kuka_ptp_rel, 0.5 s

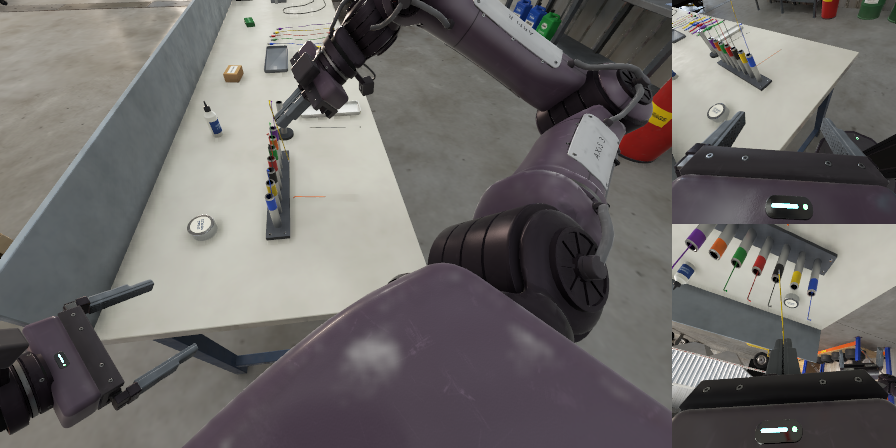R joints 121 89 -97 112 -66 30 51, 490 -295 278, 44 59 -67, -90 33 -30, 1. L joints 24 58 -18 138 -65 8 -127, 359 44 168, 12 -82 -56, -97 1 -23, 110. Torso joints 707. Camera 106 -53 549, 42 -42 -80, -71 -71 0

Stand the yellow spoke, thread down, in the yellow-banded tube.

R: PTP_REL {A1 -4.40, A2 -4.35, A3 -1.17, A4 -4.38, A5 8.39, A6 5.71, A7 15.76}
R: GRIP(0.0)
L: PTP_REL {A1 -0.05, A2 0.04, A3 0.05, A4 0.08, A5 0.03, A6 -0.01, A7 0.04}
